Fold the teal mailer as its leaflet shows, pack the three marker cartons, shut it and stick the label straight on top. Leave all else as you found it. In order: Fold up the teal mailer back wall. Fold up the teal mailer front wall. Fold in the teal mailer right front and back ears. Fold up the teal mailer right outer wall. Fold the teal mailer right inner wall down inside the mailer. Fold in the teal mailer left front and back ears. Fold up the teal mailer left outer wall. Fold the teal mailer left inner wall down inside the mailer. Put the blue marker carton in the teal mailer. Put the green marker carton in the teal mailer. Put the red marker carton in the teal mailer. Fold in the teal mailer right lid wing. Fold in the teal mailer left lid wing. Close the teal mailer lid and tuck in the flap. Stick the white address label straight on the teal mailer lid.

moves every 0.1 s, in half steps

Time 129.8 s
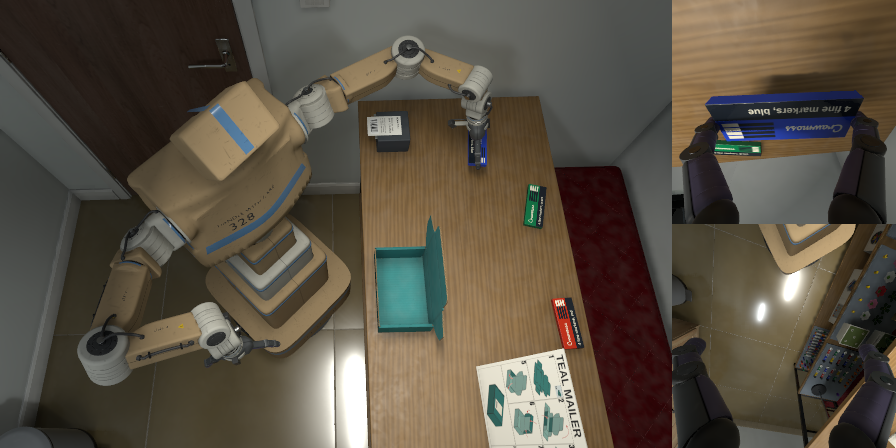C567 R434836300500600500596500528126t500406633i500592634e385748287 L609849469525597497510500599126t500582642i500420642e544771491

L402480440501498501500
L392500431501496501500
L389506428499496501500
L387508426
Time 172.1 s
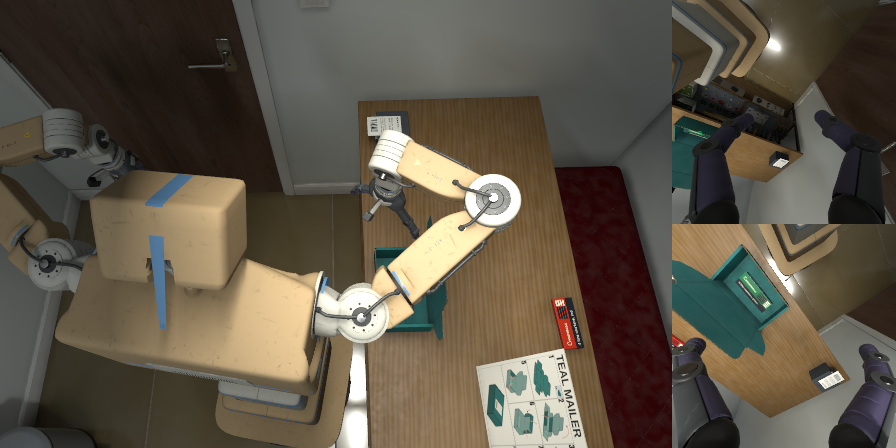C567 R526777375499600500421500562126t500406633i500592634e567698344 L379775395517598513440500580072t500545646i500456647e319706369

B499490526
B499492520
B499494515
B499496509
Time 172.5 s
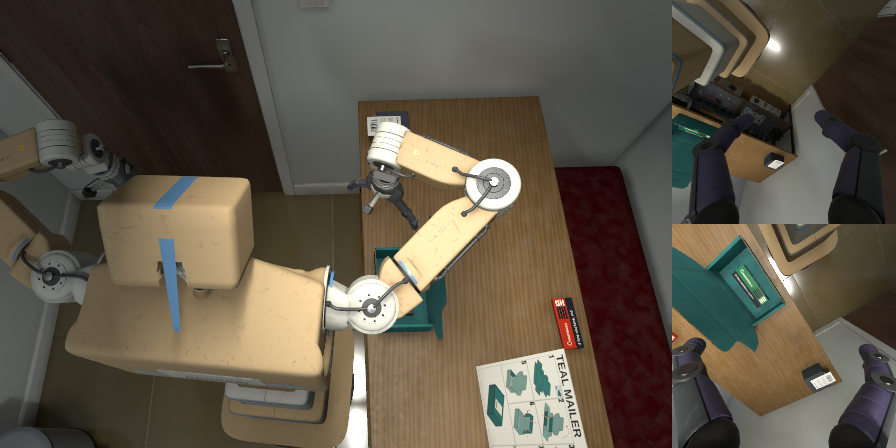C567 R525777380499600500418500557126t500406633i500592634e568698351 L377775391516598513436500577072t500545646i500456647e319706360

hold
hold
hold
hold
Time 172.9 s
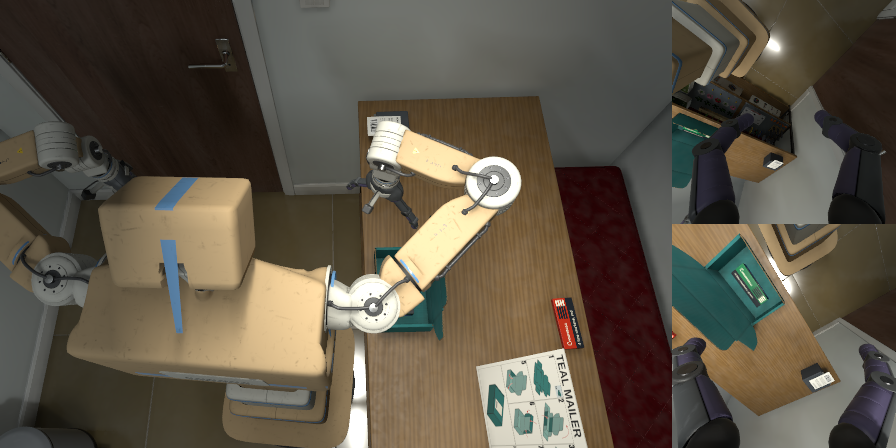C567 R525777380499600500417500556126t500406633i500592634e568698351 L377775390516598514435500576072t500545646i500456647e319706359

R499500496499500501500
R496502493497500506500
R493508487494498511500e508522497
R490514485490498518500e520536491
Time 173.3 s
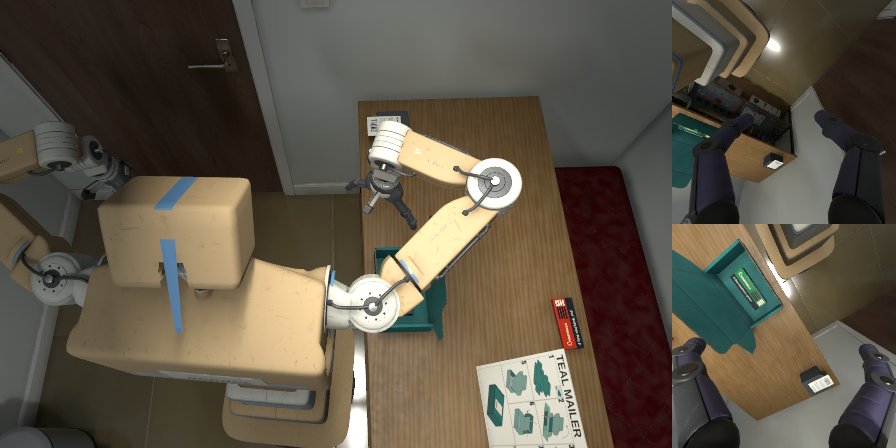C567 R524778379496600498417498556126t500406633i500592634e569700351 L377775390516598514435500576072t500545646i500456647e319706359

R488518480488498524500e524548487
R488520478486500528500e528552480
R491522475486500534500e532560470
R497522472486502540500e536568457
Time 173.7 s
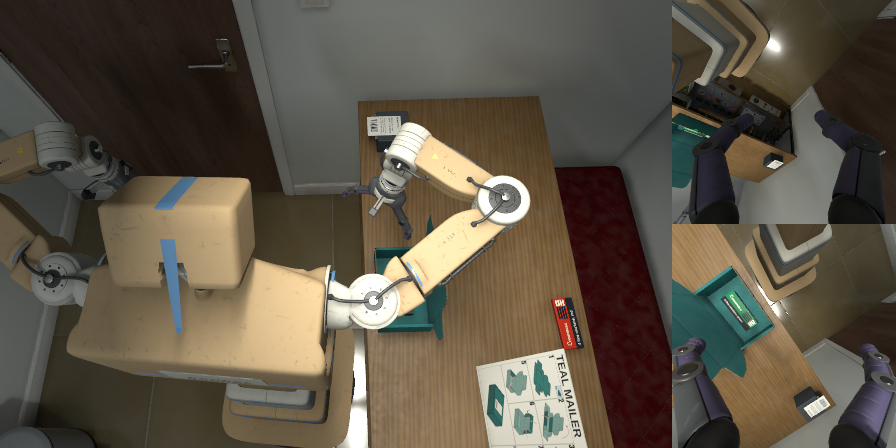C567 R521782376480597489418489556126t500406633i500592634e575711346 L377775390516598514435500576072t500545646i500456647e319706359

R508520472488504541500e535566447
R522518471491508541500e536558437
R536514471496512538500e536544426
R553512471500514537500e532536413
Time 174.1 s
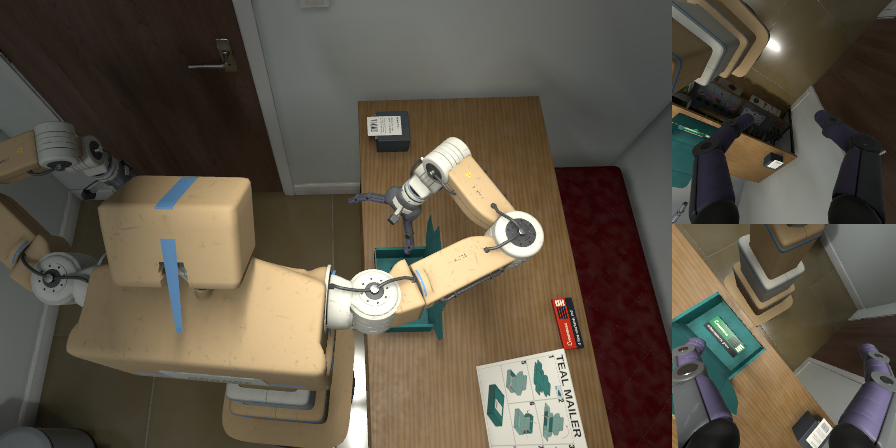C567 R523786370452586483426471560126t500406633i500592634e582722333 L377775390516598514435500576072t500545646i500456647e319706359

R569508469505516530500e526522411
R584504465509518523500e523504411
R594498464513516515500e516488415
R628500466521516496500
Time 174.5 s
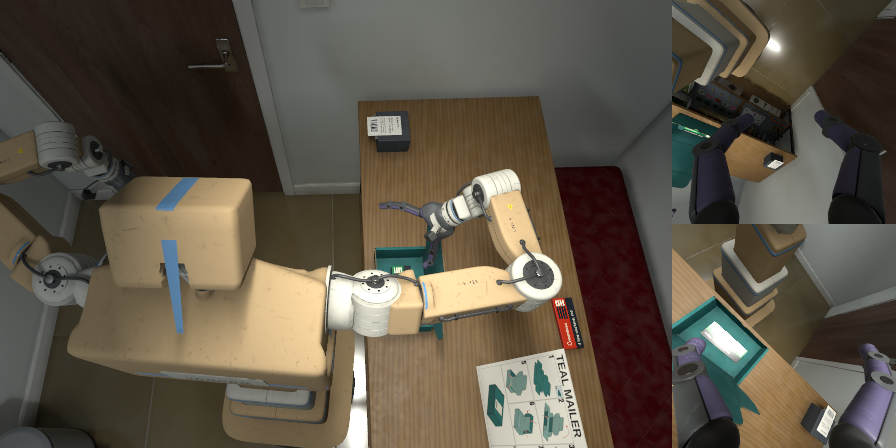C567 R537788364434575493441454567126t500406633i500592634e588723313 L377775390516598514435500576072t500545646i500456647e319706359

R698510469531516460500
R770510464529520422500e496422421
R818496444513538398500e489416436
R837462418499552390500e484418451
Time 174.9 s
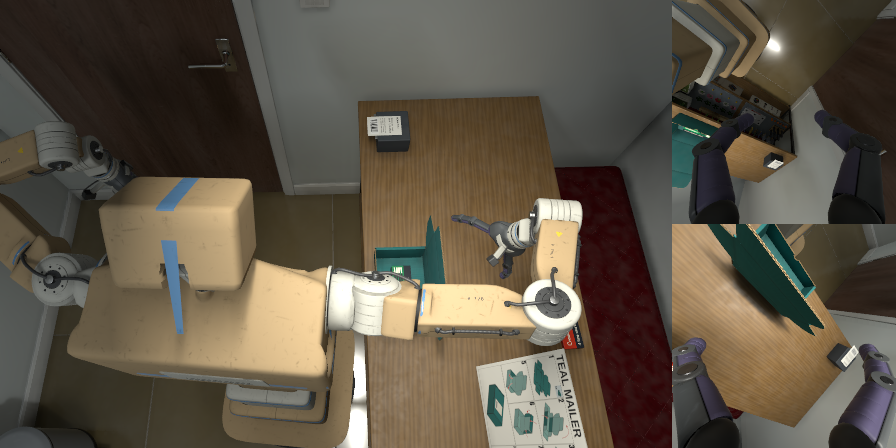C567 R592790357473595518435468569126t500406633i500592634e588709297 L378774390516598514435500576072t500545646i500456647e319706359

R813428397492560394500e481430465
R744432402492570417500
R665458423504574442500
R612480439509566459500
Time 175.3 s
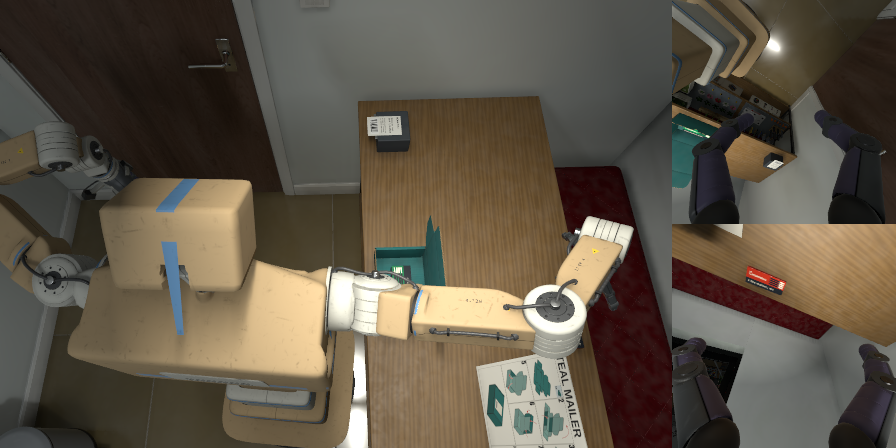C567 R646779338535593511466501594126t500406633i500592634e585700292 L377775390516598514435500576072t500545646i500456647e319706359

R580484450510552467500
R552488464507536476500
R527492478503520486500
R507498493501508493500
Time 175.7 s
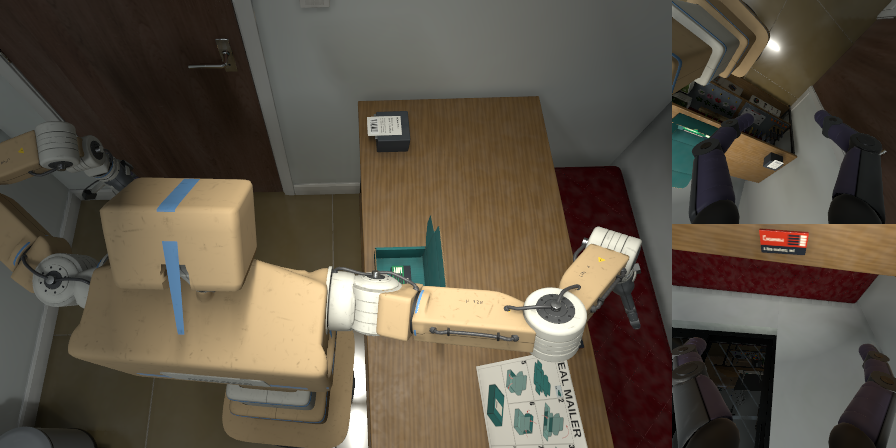C567 R659777331551586504491500600126t500406633i500592634e585701292 L378775390516598514435500576072t500545646i500456647e319706359

hold
R496498499
hold
hold
hold
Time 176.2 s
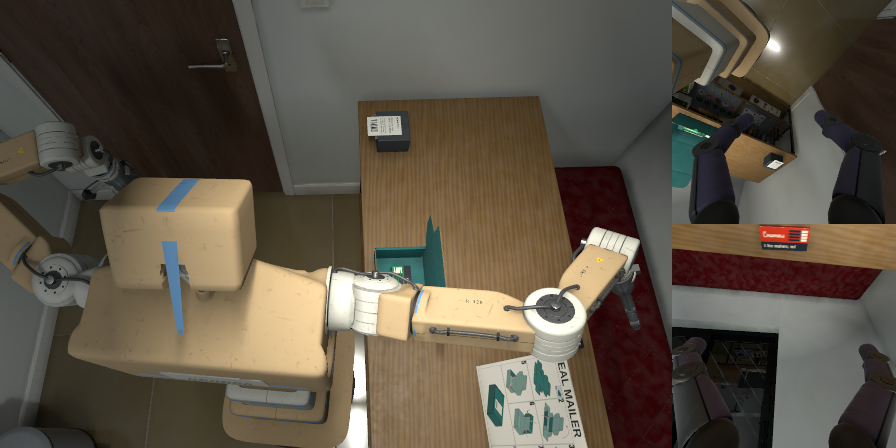C567 R659777331553585503493500600126t500406633i500592634e585701292 L378775390516598514435500576072t500545646i500456647e319706359

R493498499
R492496500
hold
hold
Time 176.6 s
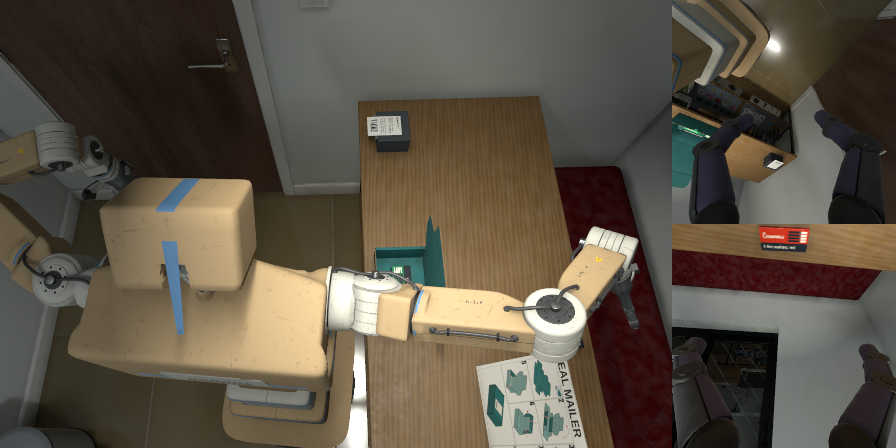C567 R659777331553585503493500600126t500406633i500592634e585701291 L378775390516598514435500576072t500545646i500456647e319706359

R497498497
hold
R497498497 L497500497
R497504497e500506503 L497508497e501508501
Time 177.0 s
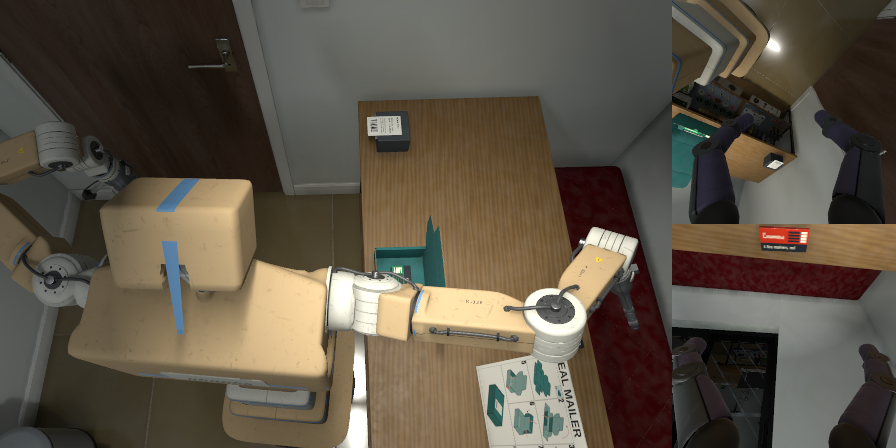C567 R659777331553585503493500600126t500406633i500592634e585701291 L378775390516598514435500576072t500545646i500456647e319706359

R497516497e500516503 L497518497e501518501
R497528497e500530503 L497528497e501530501
R497538497e500540503 L499538499e501540501
R497546497e500548503 L499548499e501548501
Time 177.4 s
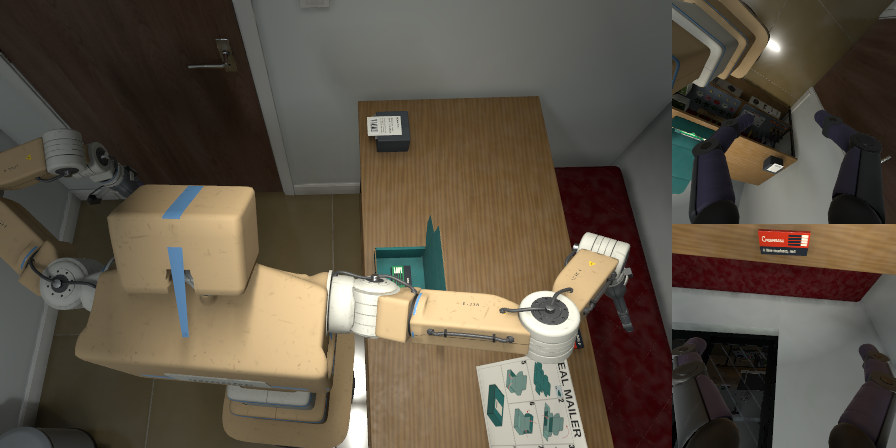C567 R659784331553585503493500600126t500406633i500592634e585706292 L378782390516598514435500576072t500545646i500456647e319712360

R497552497e501552504 L497556497e500554503
R496550499e501552504 L497554497e500552503
R496548499e501550504 L497550497e500550503
R497544497e501548504 L497544497e501546501
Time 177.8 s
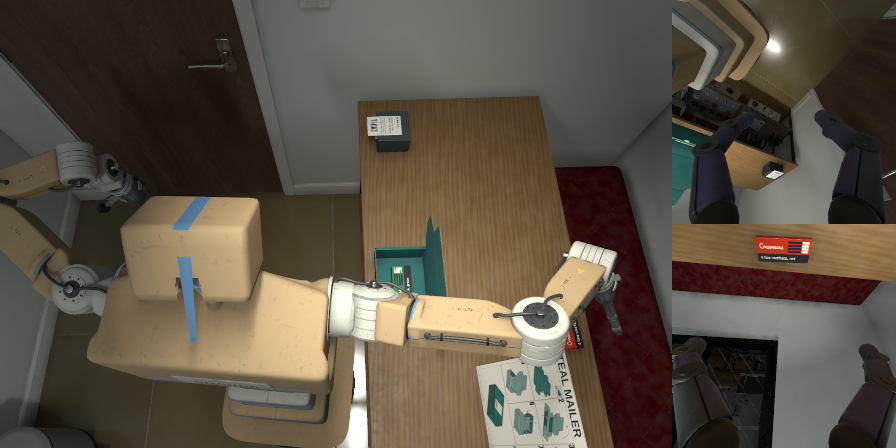C567 R659796331553585503493500600126t500406633i500592634e585716292 L378794390516598513435500576072t500545646i500456647e319723360

R497542497e500546503 L497542497e501544501
R497542497e500548503 L499544499e501546501
R497546497e501550504 L499548499e500550503
R499544499e501548504 L499546499e500548503
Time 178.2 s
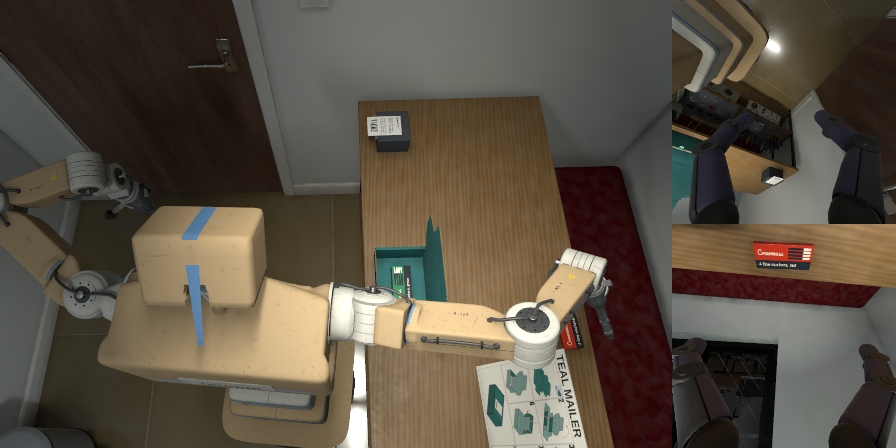C567 R659805331553585503493500600126t500406633i500592634e585726292 L378803390516598514435500576072t500545646i500456647e319732360

R499542499e500546503 L497544497e500546503
R497542497e500546503 L497544497e500546503
R497540497e500546503 L497542497e501546501
R497542497e500548503 L497544497e500546503
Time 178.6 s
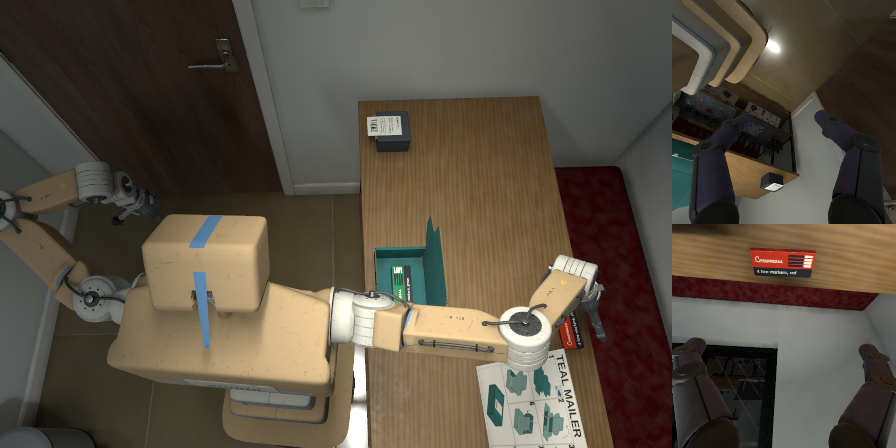C567 R659815331553585503493500600126t500406633i500592634e585735292 L377813390516598514435500576072t500545646i500456647e319742360

R497542497e500548503 L497544497e500546503
R497542497e500546503 L499544499e500546503
R499542499e500546503 L499544499e500546503
R497540497e500546503 L499542499e500546503
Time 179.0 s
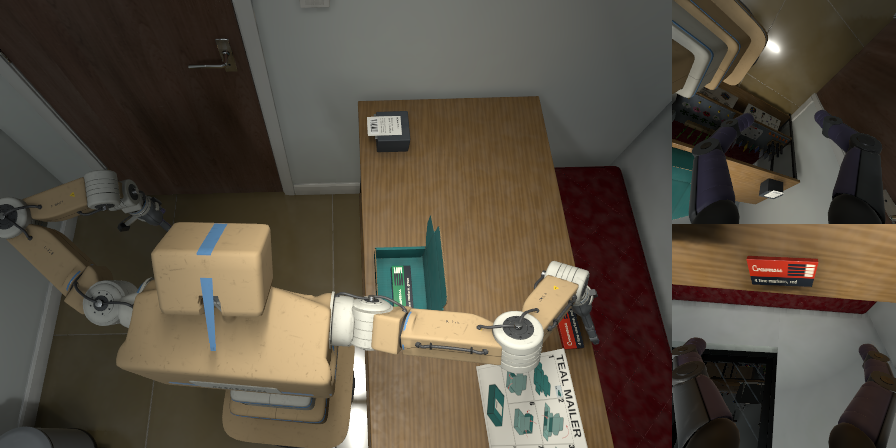C567 R659825331553585503493500600126t500406633i500592634e585745292 L378823390516598514435500576072t500545646i500456647e319752360

R497530497e499542501 L499532499e501540501
R497520497e499532501 L497522497e501530501
R499510499 L497510497
hold
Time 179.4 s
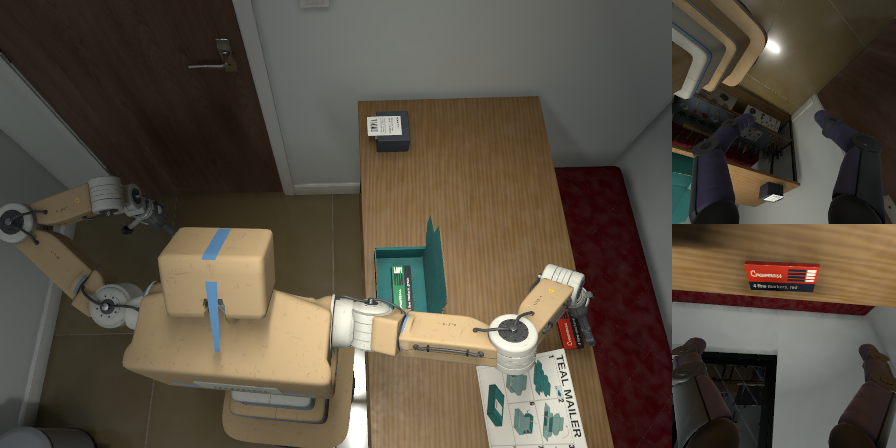C567 R659829331553585503493500600126t500406633i500592634e585751292 L377826390516598514435500576072t500545646i500456647e318758360

hold
hold
hold
R504532496500500503500
R511566497
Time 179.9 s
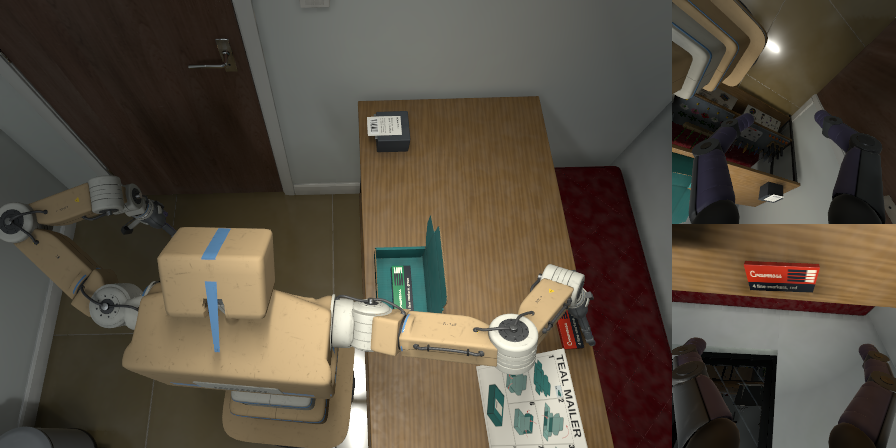C567 R659831331552585503493500600126t500406633i500592634e585752293 L377827390516598514435500576072t500545646i500456647e318758360

R516584496500500503500 L499500499
R516586496500498503500
R516584496500498503500
R516586496
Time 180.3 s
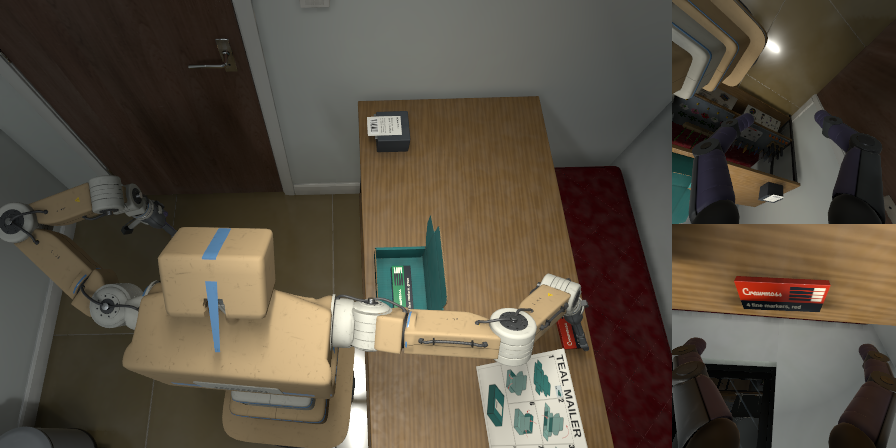C567 R663849330550587503493500600126t500406633i500592634e588763299 L378827390516598514435500576072t500545646i500456647e318758360

R516584496500500503500
R514580497
R510568496
R506558497500498500500
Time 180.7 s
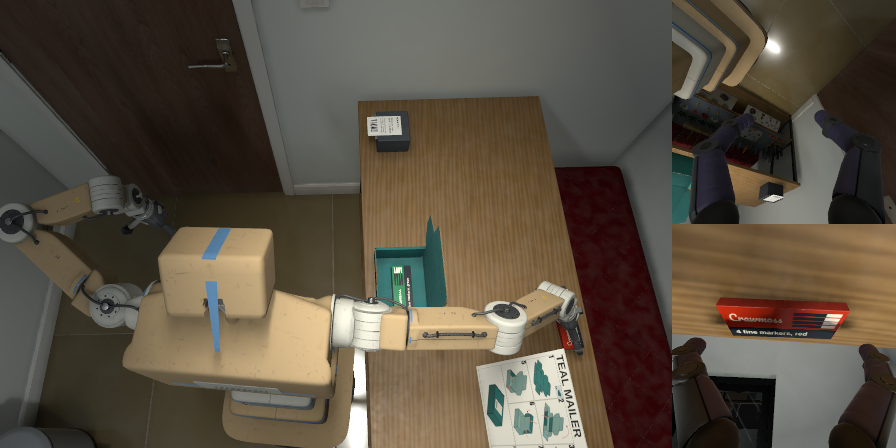C567 R666866330548588504493500600126t500406633i500592634e588777306 L378827390516598514435500576072t500545646i500456647e318758360

R501542496
R499528499
R497514497
hold
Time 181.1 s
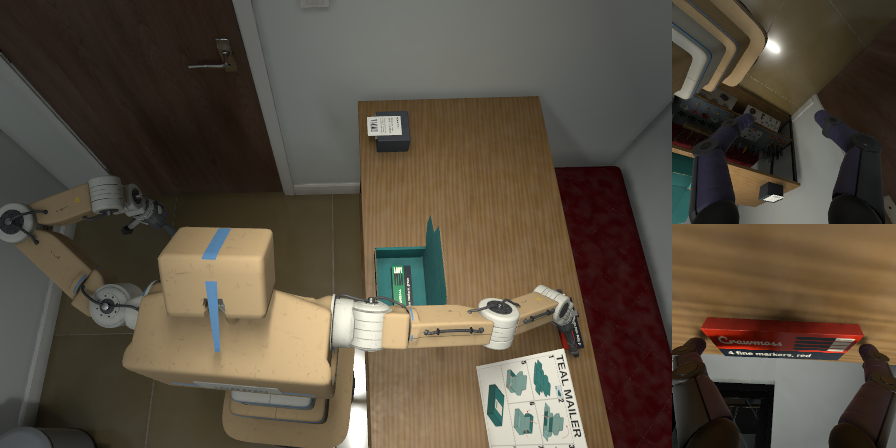C567 R666874330548588504492500600126t500406633i500592634e587784310 L377827390516598514435500576072t500545646i500456647e318758360

hold
Rt500506505i500494505
Rt500512509i500488509
Rt500512509i500488509
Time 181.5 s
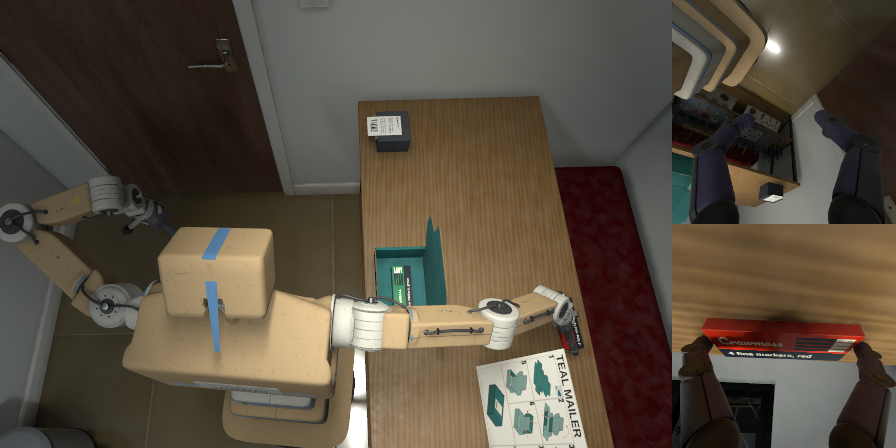C567 R666874330548588504492500600126t500415640i500586640e587784309 L377827390516598514435500576072t500545646i500456647e318758360

Rt500505502i500493503
Rt500508503i500486505
Rt500514505i500478507
Rt500516507i500477508
Rt500515506
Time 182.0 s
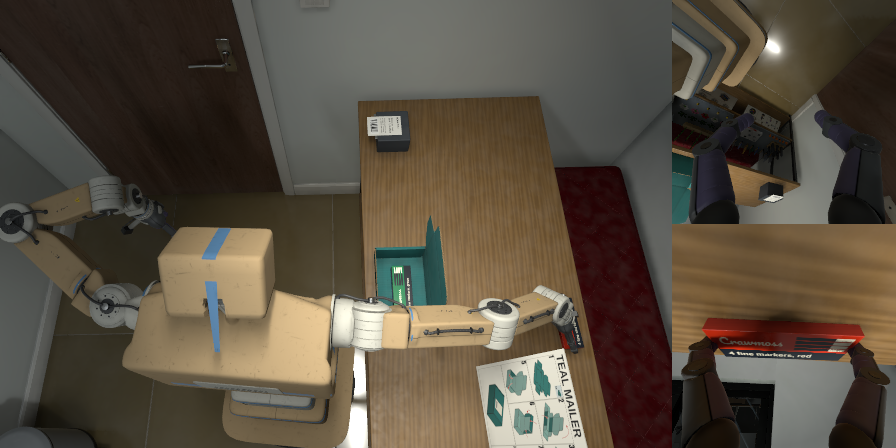C567 R666874330548588504492500600126t500419642i500580642e587784309 L377827390516598514435500576072t500545646i500456647e318758360

hold
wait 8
R500498500
hold
hold
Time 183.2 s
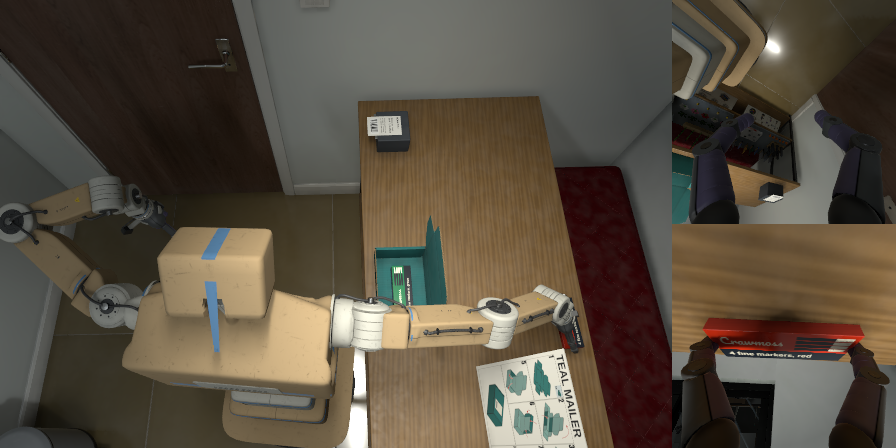C567 R666874330548588504492500600126t500419642i500580642e587785310 L377827390516598514435500576072t500545646i500456647e318758360

hold
R494472500
R490446499
R489424497
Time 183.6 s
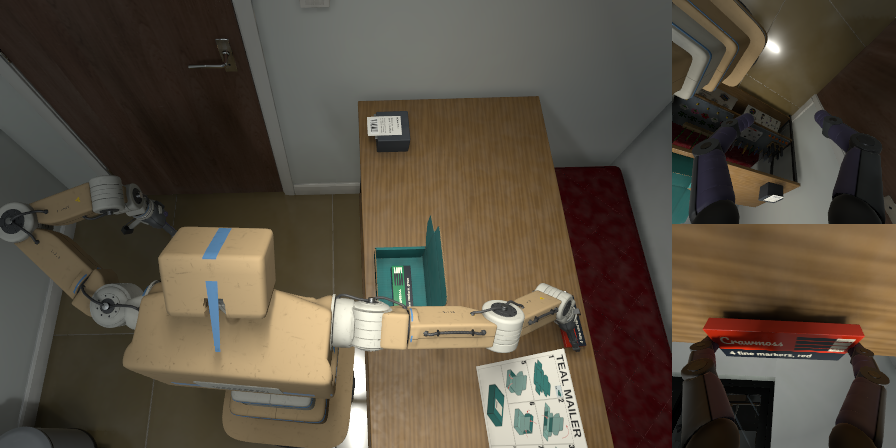C567 R666867330548588504492500600126t500419642i500580642e588779307 L378827390516598514435500576072t500545646i500456647e318758360

R486418497
R483410500
R480404500
R480398500
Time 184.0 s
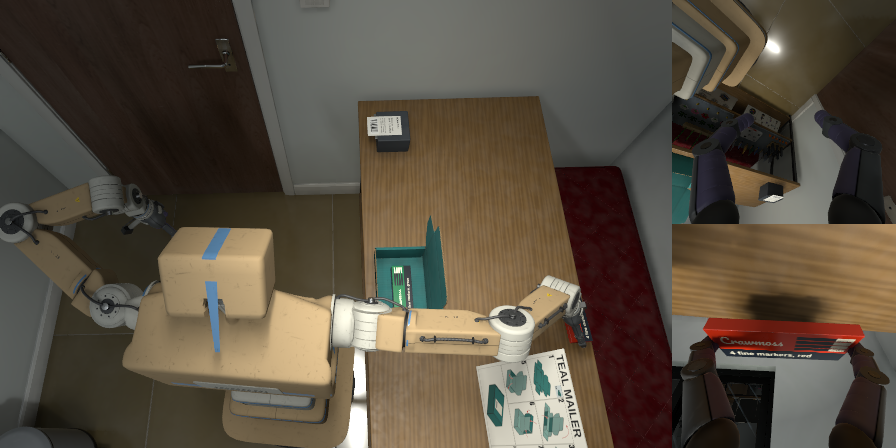C567 R663852330548587504492500600126t500419642i500580642e588764300 L377827390516598514435500576072t500545646i500456647e318758360

R480396500
R479398502
R482402502
R486436500
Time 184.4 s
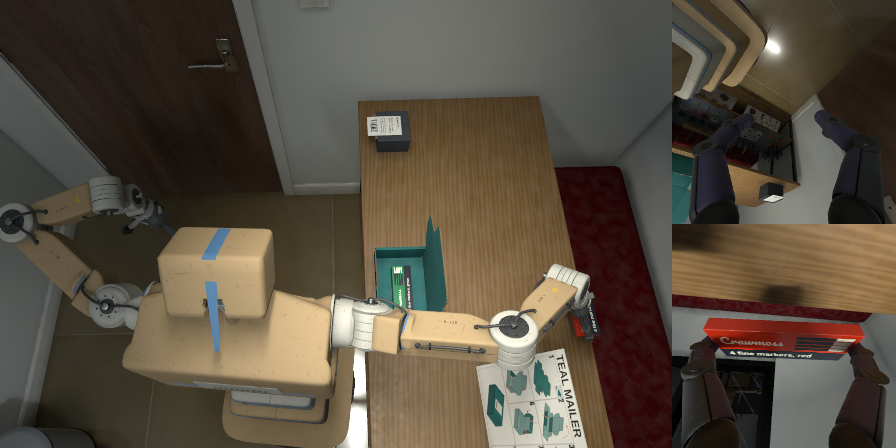C567 R659832331549587504492500600126t500419642i500580642e586753295 L377827390516598514435500576072t500545646i500456647e318758360

R493474499
hold
hold
hold
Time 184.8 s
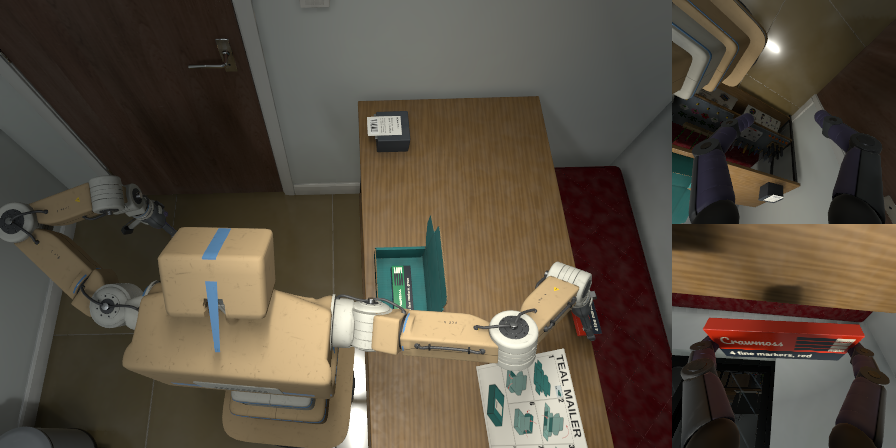C567 R659829331548588504492500600126t500419642i500580642e585752294 L378827390516598514435500576072t500545646i500456647e319758360

R497490497 L497492497
R497480497e501492499 L497482497e501484501
R499468499e503478500 L499470499e501472501
R499458499e501464501 L499460499e501460501
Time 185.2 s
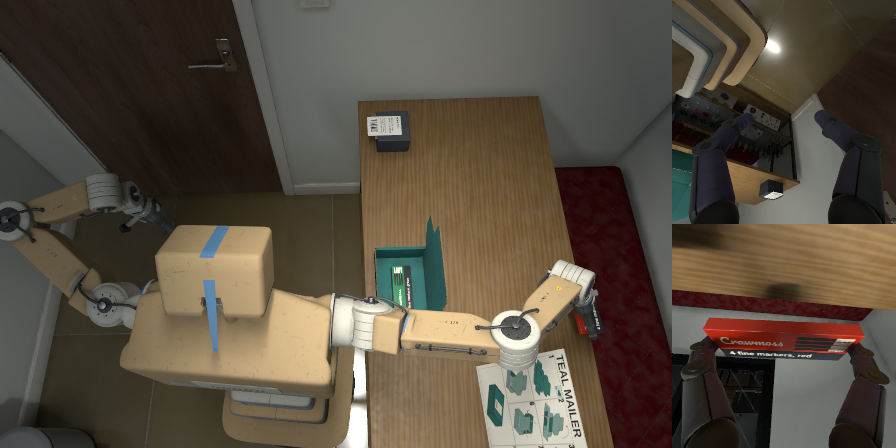C567 R659825331548588504492500600126t500419642i500580642e585749294 L378822390516598514435500576072t500545646i500456647e318755360

R497452497e501460501 L497454497e503456500
R497440497e500454500 L497444497e503450500
R499440499e500452500 L499444499e503450500
R497448497e500456503 L499450499e501454501
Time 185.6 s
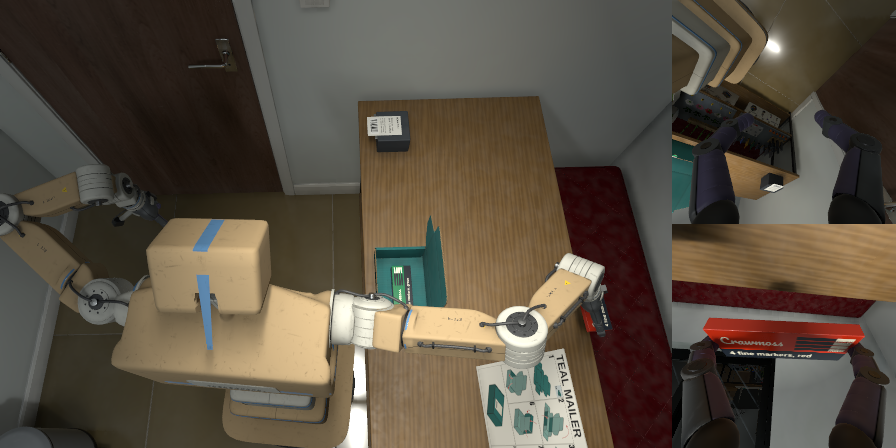C567 R659814331548588504492500600126t500419642i500580642e585740294 L377812390516598514435500576072t500545646i500456647e319745360

R499456499e501460501 L499456499e501458501
R499452499e501458501 L499452499e501456501
R497448497e501456501 L497452497e501454501
R497448497e500454500 L497452497e500452500
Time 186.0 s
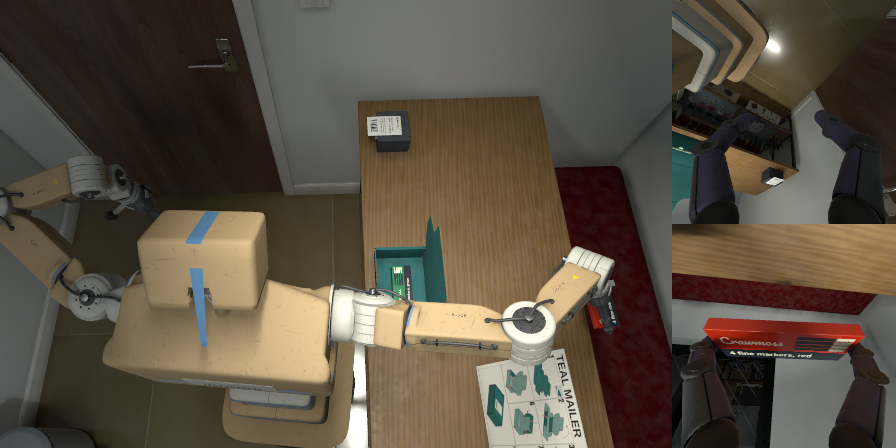C567 R659804331548588504492500600126t500419642i500580642e585731294 L378802390516598514435500576072t500545646i500456647e319736360

R497450497e501456501 L497454497e501454501
R497452497e500454503 L497452500e501454501
R496452499e500458503 L499454499e501456501
R496456499e501462501 L499458499e501460501
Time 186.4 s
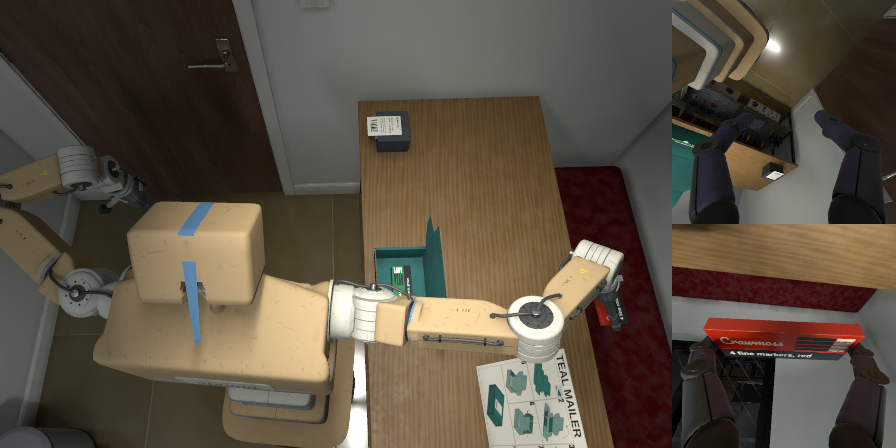C567 R659795331548588504492500600126t500419642i500580642e585721294 L378793390516598514435500576072t500545646i500456647e319726359

R497454497e501460501 L497458497e501458501
R497456497e501458501 L497456497e501458501
R497454497e500458503 L497456497e501458501
R497454497e500460503 L497456497e501458501
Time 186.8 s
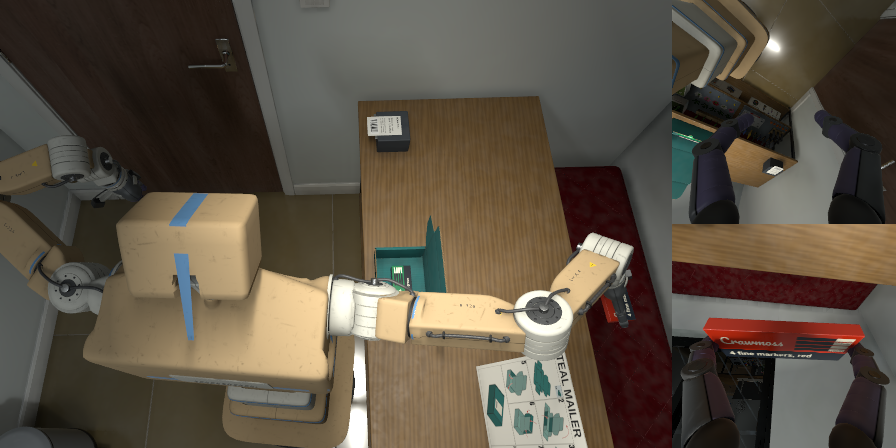C567 R659786331548588504492500600126t500419642i500580642e585712294 L378784390516598514435500576072t500545646i500456647e319718359

R497458497e501462501 L497460497e501460501
R499456499e501460501 L497458497e501458501
R499458499e501460501 L499460499e501458501
R497464497e501464501 L499468499e501462501
